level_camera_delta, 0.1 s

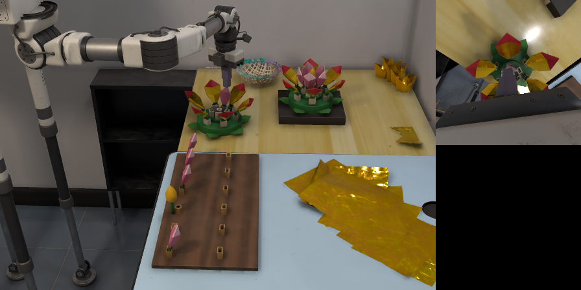R 7 813 1656, 1 100 0, 76 -1 -65, 0. Base. Camera 942, -1 54 84, 100 3 0

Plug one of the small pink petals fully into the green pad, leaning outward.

R500491500500500500500 B500500500
